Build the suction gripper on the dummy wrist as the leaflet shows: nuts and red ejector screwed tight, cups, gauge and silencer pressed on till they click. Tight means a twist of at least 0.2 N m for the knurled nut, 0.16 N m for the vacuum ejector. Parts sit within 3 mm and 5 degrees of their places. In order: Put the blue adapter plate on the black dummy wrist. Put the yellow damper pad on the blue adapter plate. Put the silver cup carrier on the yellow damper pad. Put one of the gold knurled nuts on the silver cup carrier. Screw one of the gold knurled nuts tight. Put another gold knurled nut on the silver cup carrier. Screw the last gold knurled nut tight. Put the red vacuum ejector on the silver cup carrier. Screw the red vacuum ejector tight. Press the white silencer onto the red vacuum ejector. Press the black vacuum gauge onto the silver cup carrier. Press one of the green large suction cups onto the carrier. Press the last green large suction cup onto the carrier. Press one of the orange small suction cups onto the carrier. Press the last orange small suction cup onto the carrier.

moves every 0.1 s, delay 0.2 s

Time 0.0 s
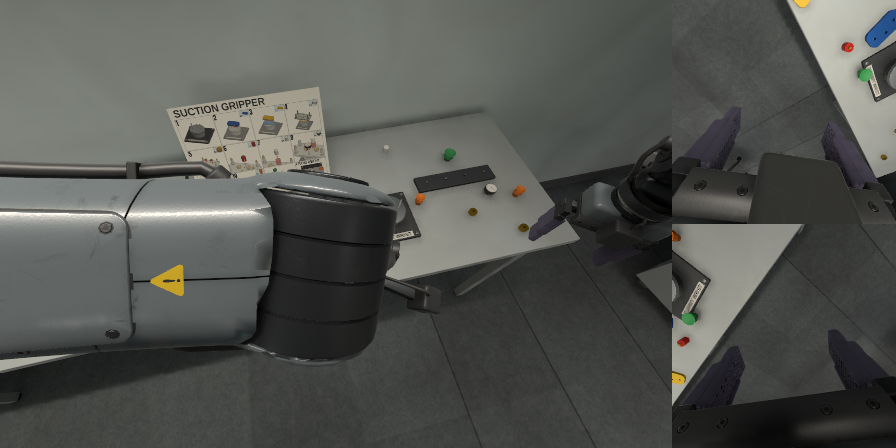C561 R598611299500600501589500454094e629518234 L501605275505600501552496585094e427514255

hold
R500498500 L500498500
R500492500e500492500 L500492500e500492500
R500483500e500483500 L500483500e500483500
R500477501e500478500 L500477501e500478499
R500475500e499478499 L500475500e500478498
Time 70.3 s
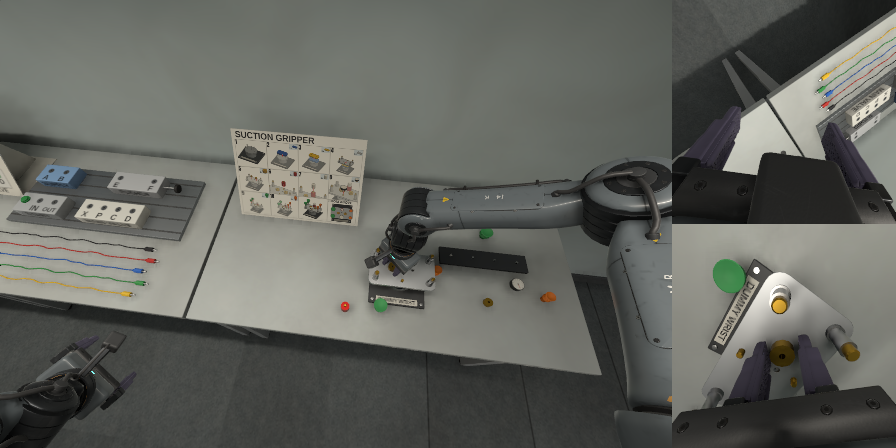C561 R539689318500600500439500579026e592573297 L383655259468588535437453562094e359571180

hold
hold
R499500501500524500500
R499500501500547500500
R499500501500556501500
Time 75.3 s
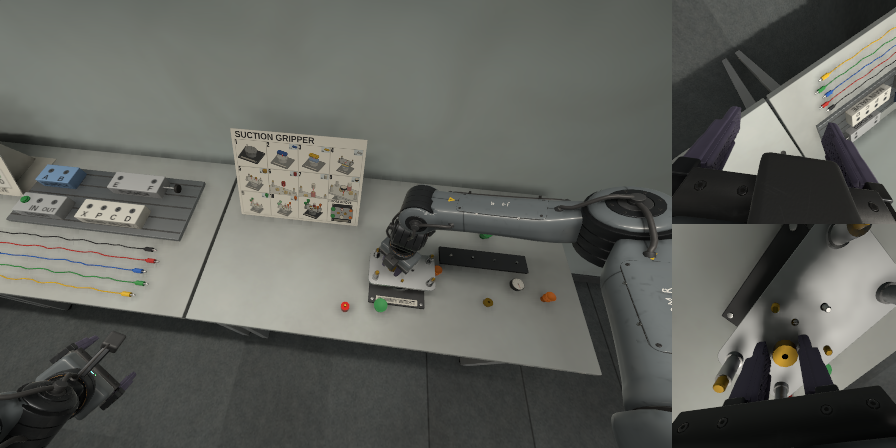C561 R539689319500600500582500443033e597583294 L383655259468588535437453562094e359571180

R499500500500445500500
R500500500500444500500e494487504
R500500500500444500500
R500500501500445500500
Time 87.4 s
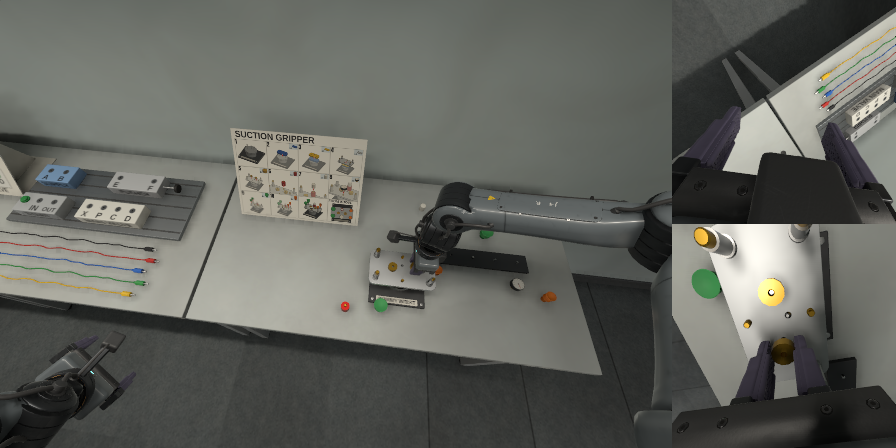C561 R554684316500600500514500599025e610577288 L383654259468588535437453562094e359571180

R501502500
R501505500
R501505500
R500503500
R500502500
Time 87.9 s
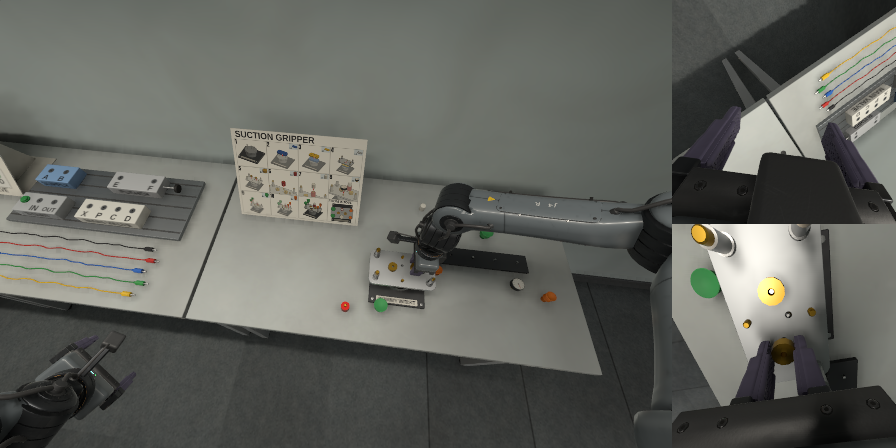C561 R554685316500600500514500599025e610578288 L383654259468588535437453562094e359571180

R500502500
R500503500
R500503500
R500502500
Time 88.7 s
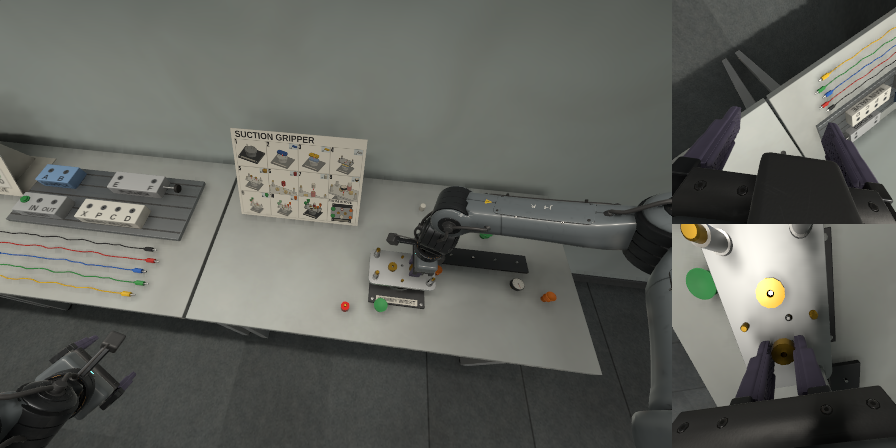C561 R554687316500600500514500599025e609579288 L383654259468588535437453562094e359571180

R500502500500522500500
R500501500500543500500
R500501500500552500500e502505498
R499501500500554500500
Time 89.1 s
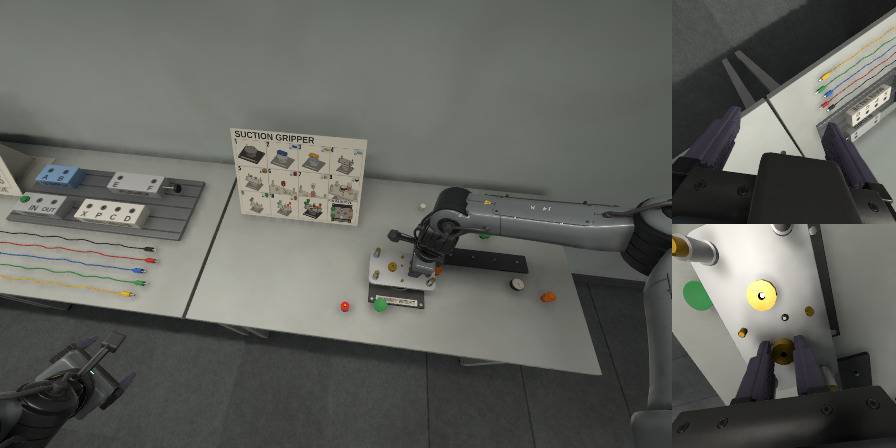C561 R554688316500600500545500589025e610581287 L383655259468588535437453562094e359571180

R499501500500554500500
R499501500500554500500
R499501500500554500500
R499501500500554500500
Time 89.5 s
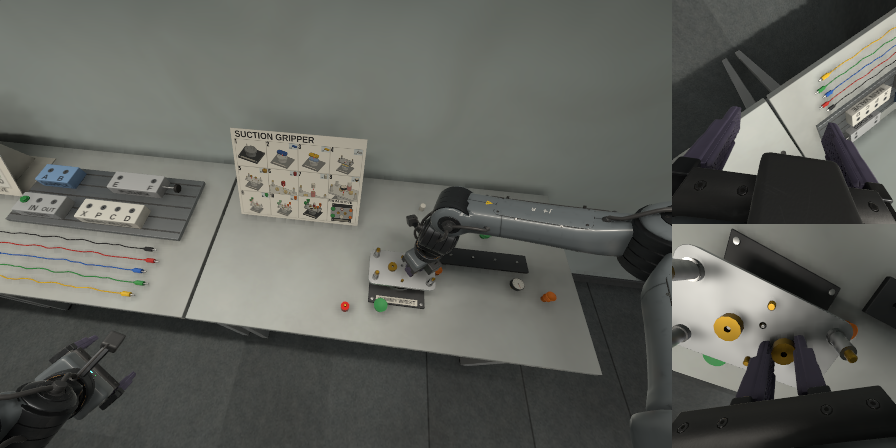C561 R554688316500600500592500538025e611583287 L383654259468588535437453562094e359571180

R499501501500554500500e501505498
R499501501500554500500
R499501501500554500500
R499501501500554500500
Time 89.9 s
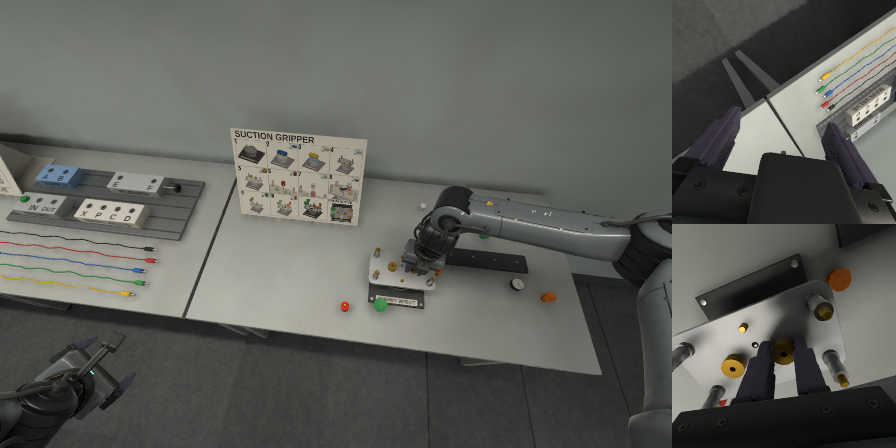C561 R553688316500600499587500450025e611587285 L383655259468588535437453562094e359571180

R499501501500554500500
R499501501500554500500e501505498
R499501501500554500500
R499501501500554500500
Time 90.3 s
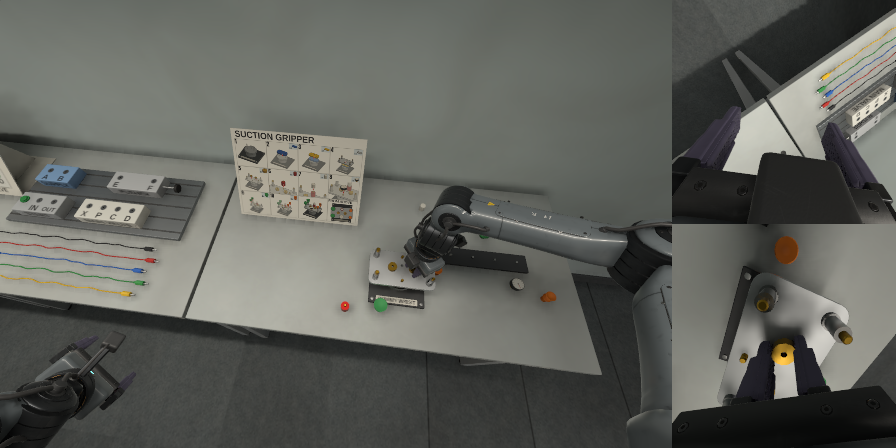C561 R553688316500600500524500403025e612590284 L383654259468588535437453562094e359571180

R499501501500554500500
R500501501500554500500
R500501501500554500500e500505498
R500501501500554500500
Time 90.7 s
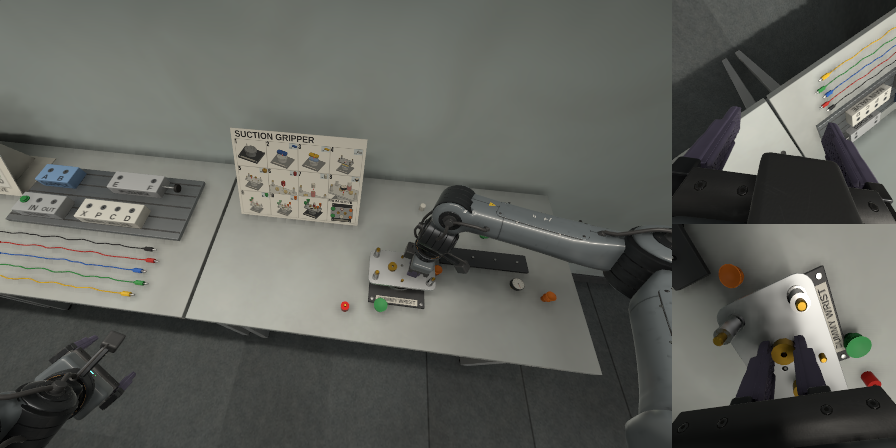C561 R553688316500600500455500411025e612592283 L383654259468588535437453562094e359571180

R500501501500554500500e500503499
R500501501500554500500e499499501
R500501501500554500500
R500501501500550500510e500502499
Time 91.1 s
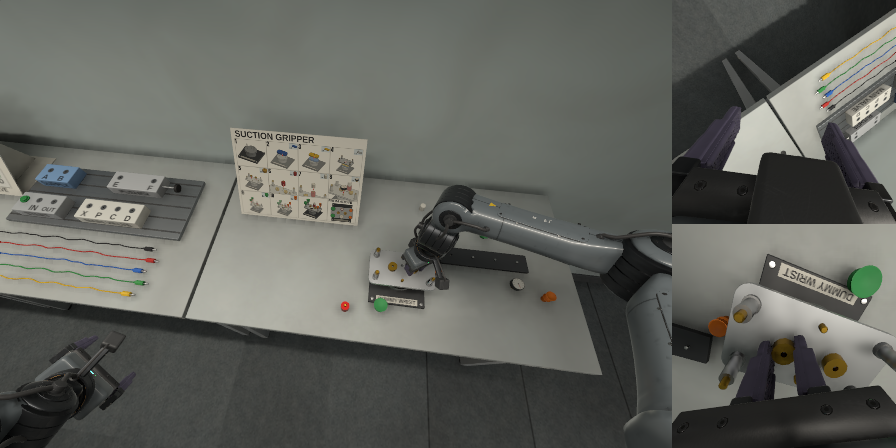C561 R554688316500600500404500471024e613594282 L383654259468588535437453562094e359571180

R500501499500531500509
hold
hold
R500500500500500500500
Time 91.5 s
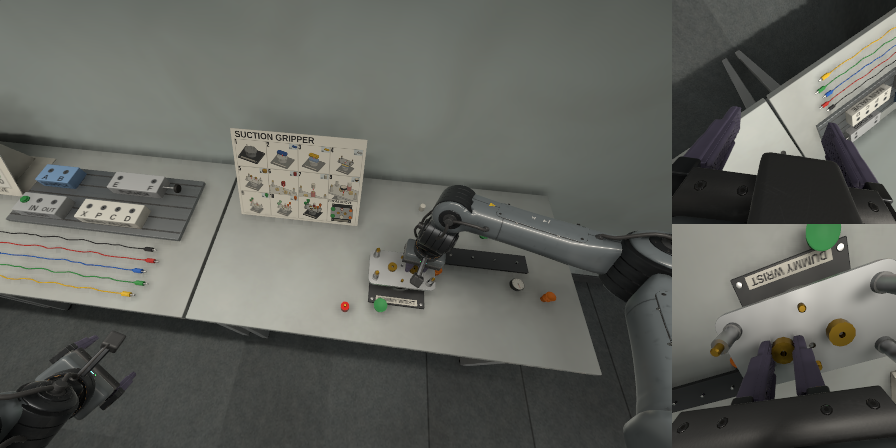C561 R554688316500600500404500529030e612594282 L383655259468588535437453562094e359571180

hold
hold
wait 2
R500500500500476500500
R499500500500453500500
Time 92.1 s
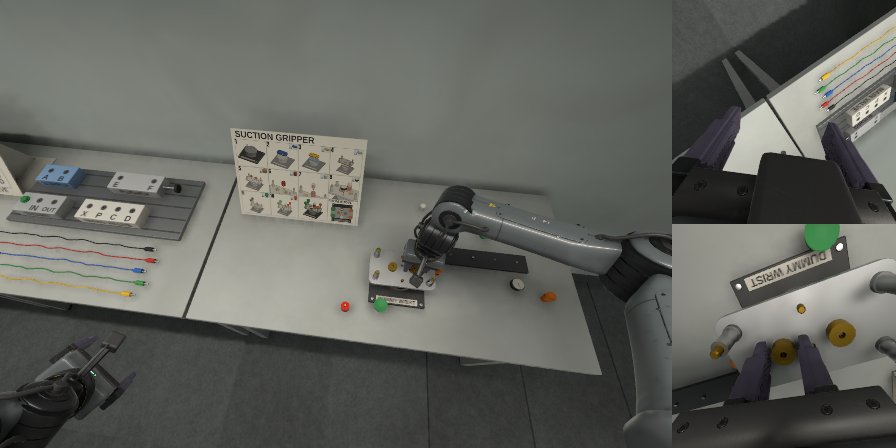C561 R554688316500600500404500529033e612595282 L383655259468588535437453562094e359571180

R499500500500445500500
R499500501500444500500e499492504
R500500500500445500500
R500500500500445500500
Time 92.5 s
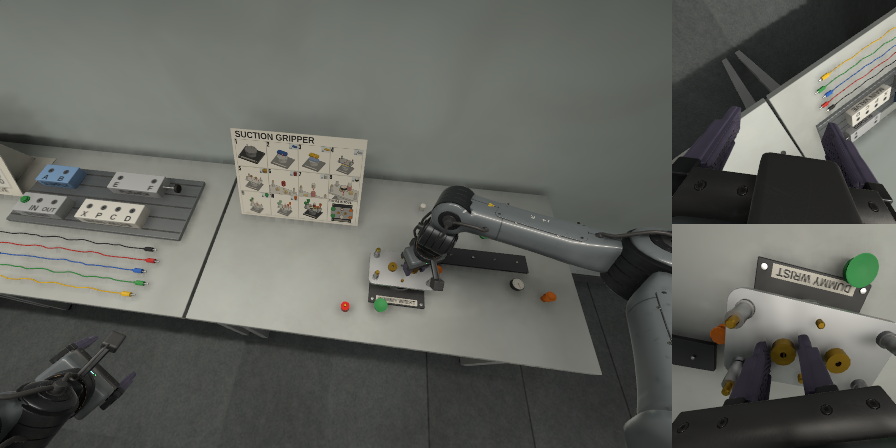C561 R553688316500600500407500464033e612593282 L383655259468588535437453562094e359571180

R500500499500444500500
R499500500500444500500e498491504
R500500500500445500500
R500499500500445500500
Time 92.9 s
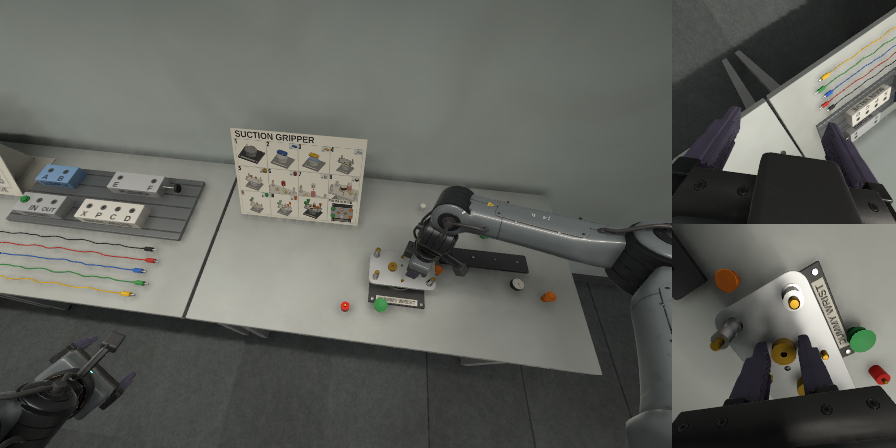C561 R553688316500600500476500403033e612589284 L383654259468588535437453562094e359571180

R501500499500445500500
R500500499500444500500
R500500500500444500500e498491504
R500500500500444500500
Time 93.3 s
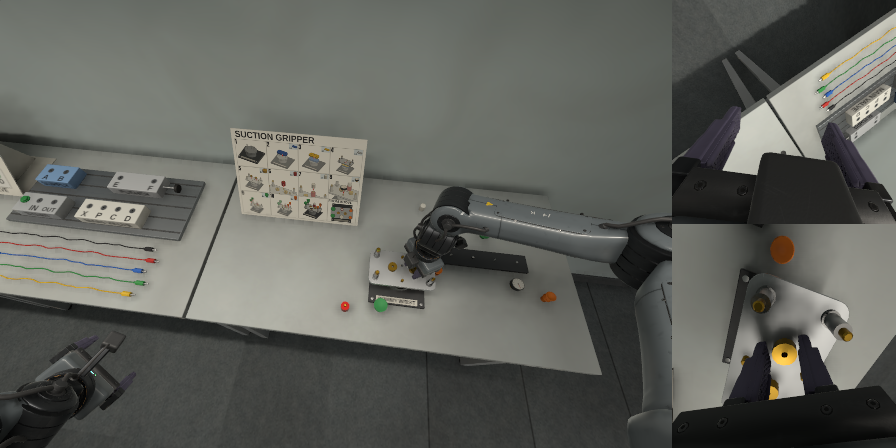C561 R553688316500600500547500412033e611587285 L383655259468588535437453562094e359571180

R501500500500445500500
R500500500500445500500
R500500500500445500500e497490504
R500500500500444500500
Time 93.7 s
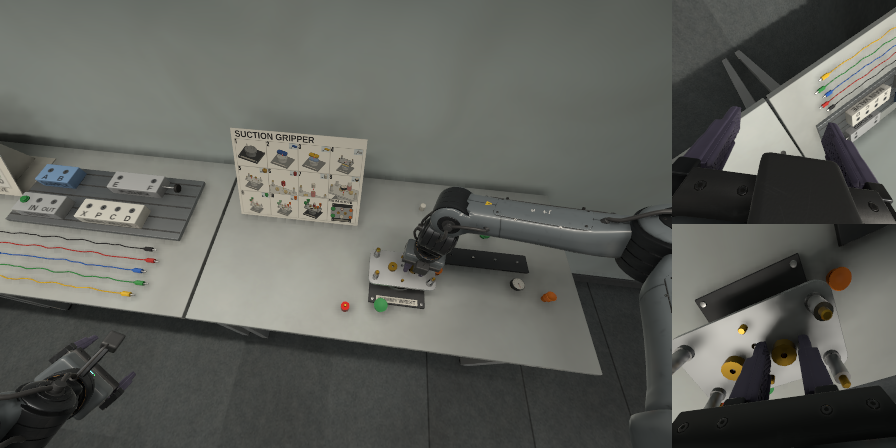C561 R553688316500600500597500477033e611584286 L383654259468588535437453562094e359571180

R500499500500444500500
R501500500500445500500
R501500500500444500500
R500500501500444500500e496488504
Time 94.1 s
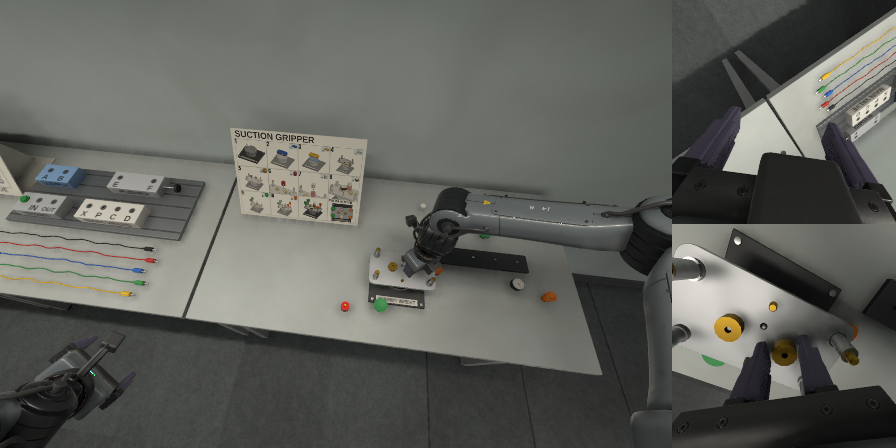C561 R554688316500600500582500558033e609580288 L383654259468588535437453562094e359571180

R500500501500445500500
R500500500500445500500
R500500500500444500500
R500500500500448500467
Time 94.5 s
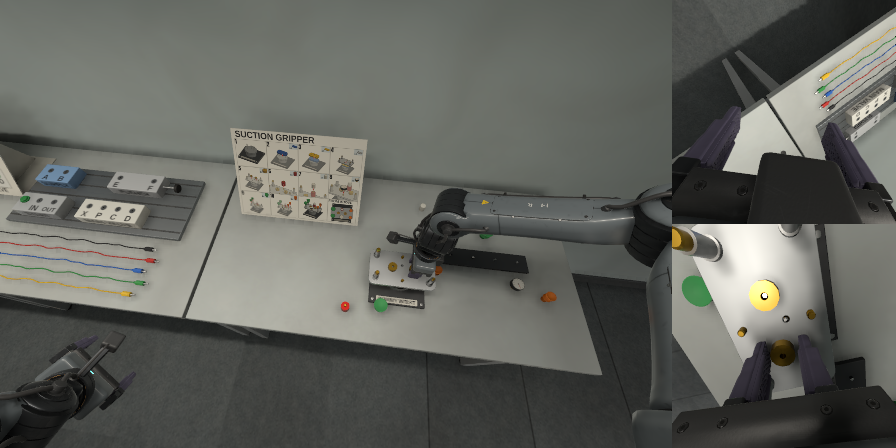C561 R554688316500600500501500600033e607575290 L383654259468588535437453562094e359571180

R500500501500468500500
R500500500500489500500
hold
hold
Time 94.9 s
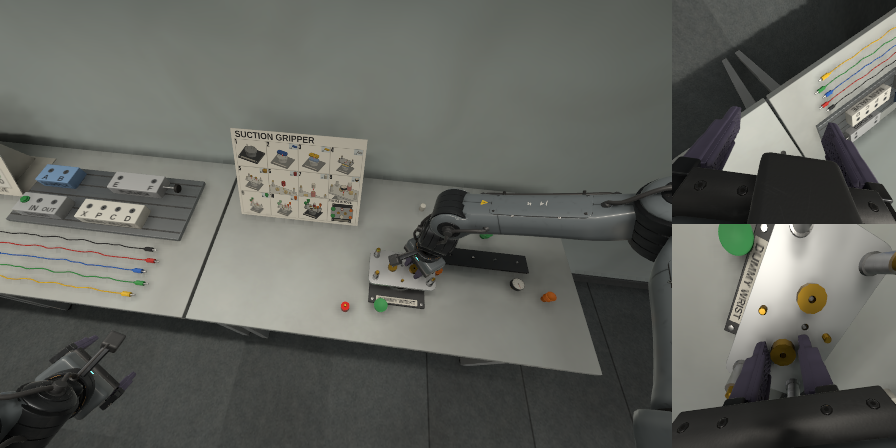C561 R554688316500600500453500588024e606573291 L383654259468588535437453562094e359571180

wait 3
R500500500500523500500
R500500500500547500500e503505498
R499500500500555500500
R499500500500555500500
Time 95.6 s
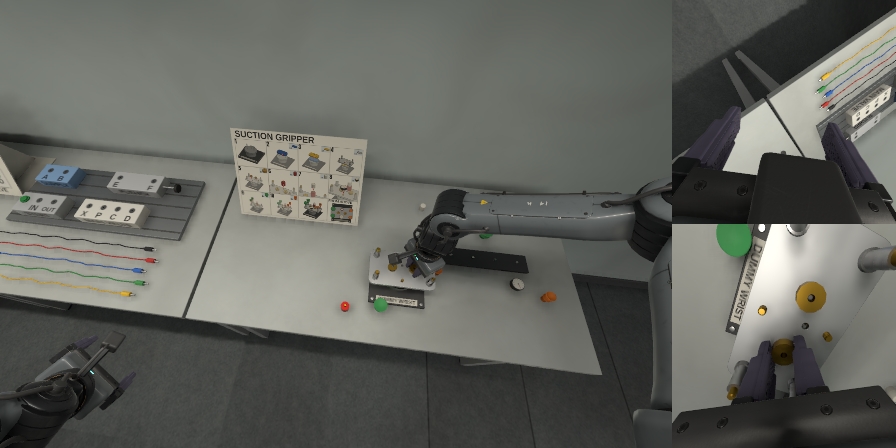C561 R554688316500600500475500597023e607575290 L383654259468588535437453562094e359572180

R499500500500555500500
R499500500500555500500
R499500500500555500500e503507497
R499500500500555500500
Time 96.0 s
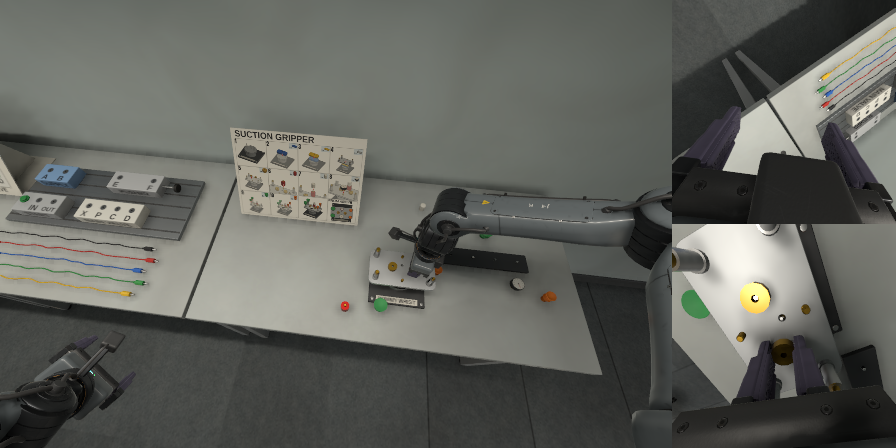C561 R554688316500600500546500589023e608578289 L383654259468588535437453562094e359571180

R499500501500555500500
R499500501500556500500
R499500501500556500500e503506497
R499500501500555500500
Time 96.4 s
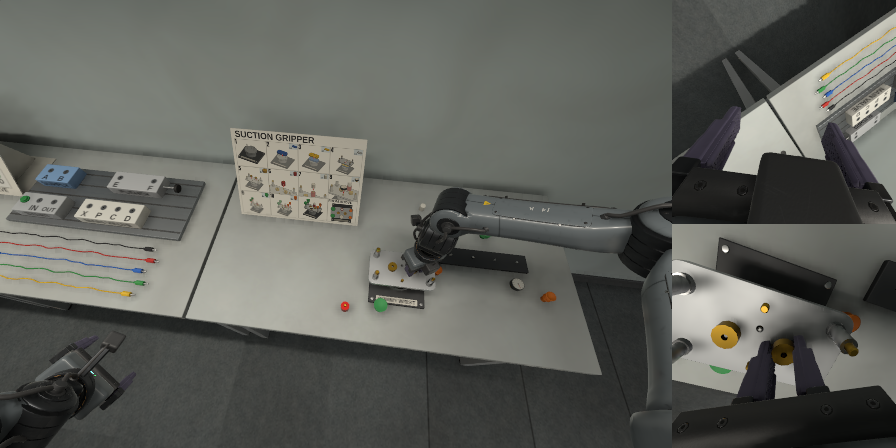C561 R554688316500600500599500515023e610583287 L383655259468588535437453562094e359571181

R499500501500555500500
R499500501500555500500
R499500501500555500500e501506498
R500500501500556500500
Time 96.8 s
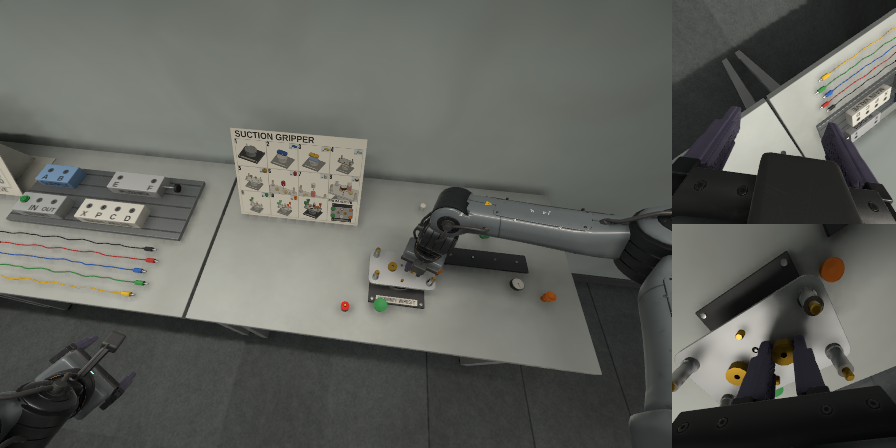C561 R553688316500600500577500436023e611586286 L383654259468588535437453562094e359571180

R500500501500555500500
R500500501500555500500
R500500501500555500500e500505498
R500500501500555500500
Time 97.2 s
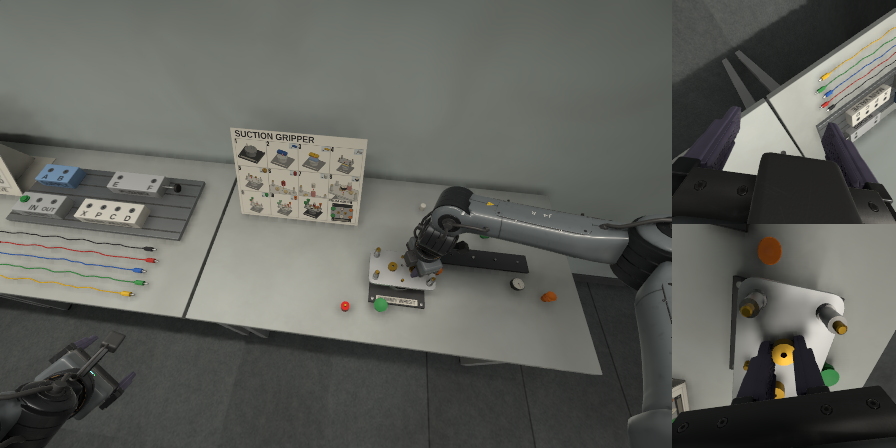C561 R553688316500600500503500400023e612589284 L383654259468588535437453562094e359571180

R500500501500555500500
R500500501500556500500
R500500501500555500500e500506498
R500500501500555500500
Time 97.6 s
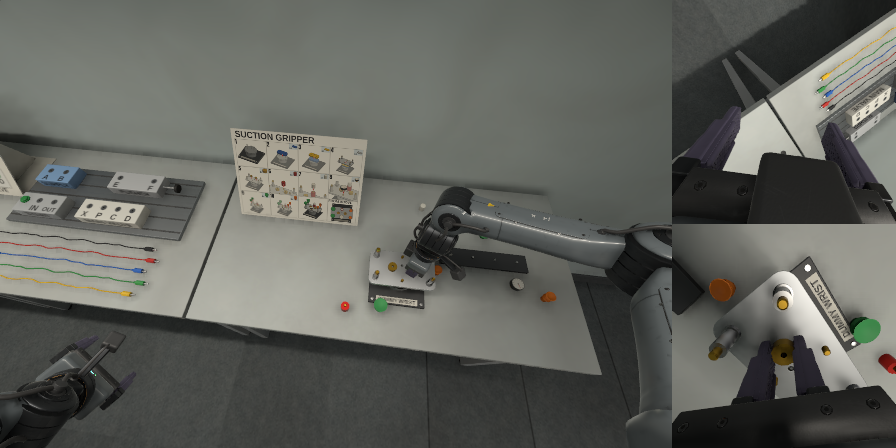C561 R553688316500600500435500424023e612591283 L383655259468588535437453562094e359571181

R500500500500555500500
R500500500500552500510
R500500500500532500500e500501500
R500500500500511500500
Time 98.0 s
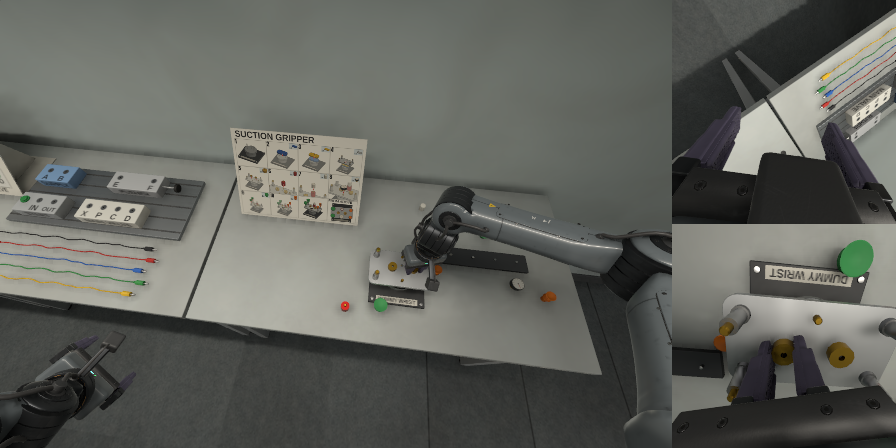C561 R554688316500600500400500507023e613595281 L383655259468588535437453562094e359571180

hold
hold
R500500500
hold
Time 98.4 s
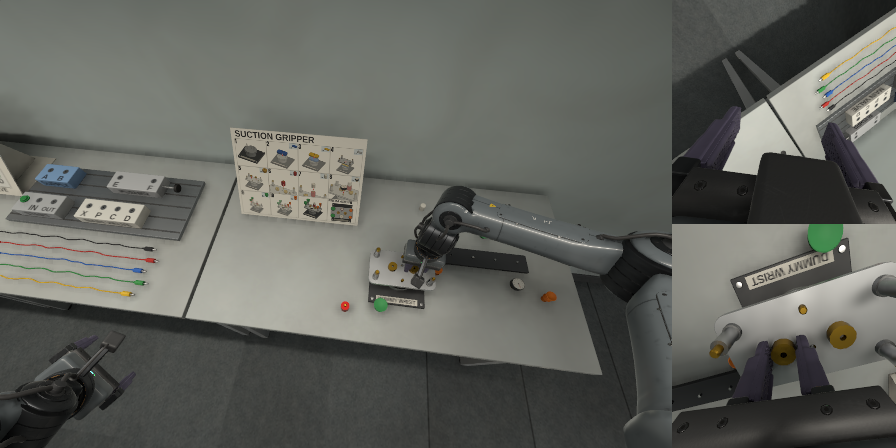C561 R554688317500600500403500526033e613594282 L383654259468588535437453562094e359571180

hold
R500500500500477500500
R500500500500453500500
R499500500500445500500
R499500500500445500500e498492504
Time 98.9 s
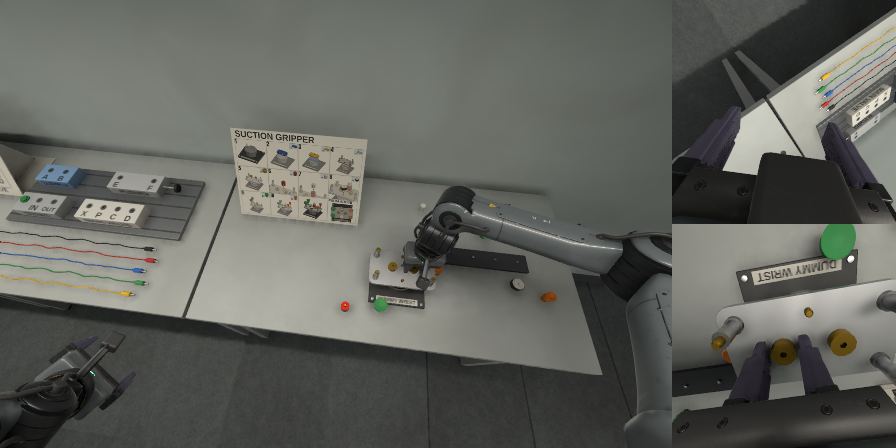C561 R554688316500600500400500491033e613594282 L383654259468588535437453562094e359571180

R499500500500444500500
R500499500500444500500
R500500499500444500500
R500500500500445500500
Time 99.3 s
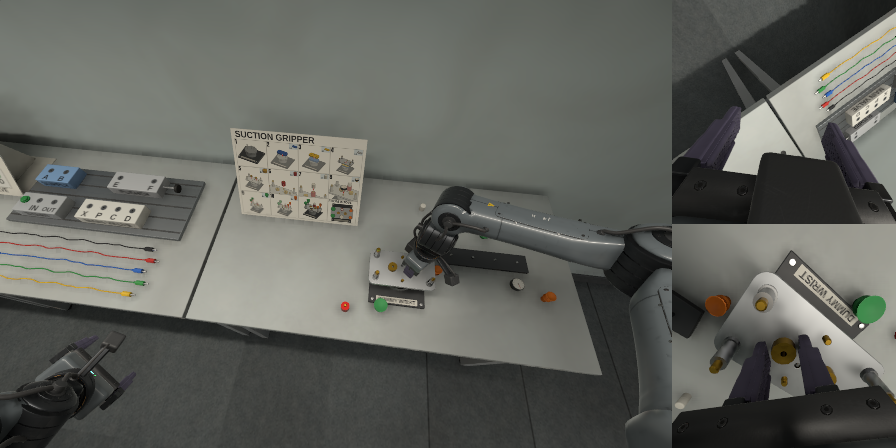C561 R553688316500600500441500419033e612591283 L383655259468588535437453562094e359571180

R500500500500445500500e498491504
R500500500500445500500
R500500499500444500500
R500500499500444500500
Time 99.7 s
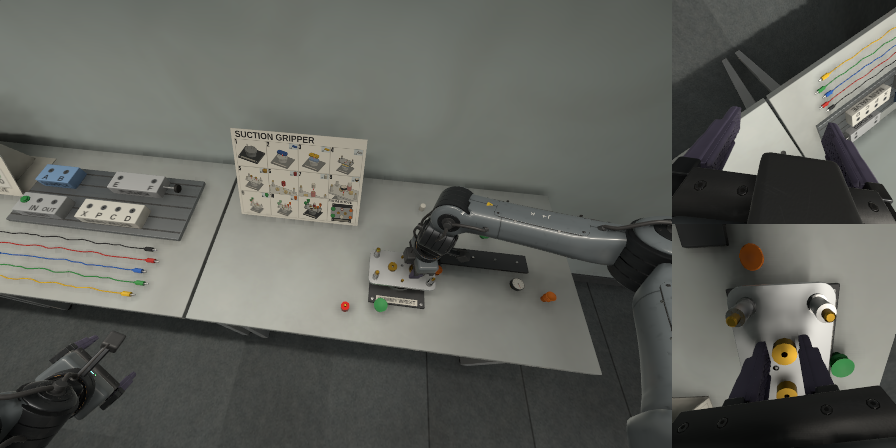C561 R553689316500600500520500402033e611588285 L383655259468588535437453562094e359571180

R500500500500444500500e498491504
R500500500500445500500
R501499500500445500500
R501500499500444500500
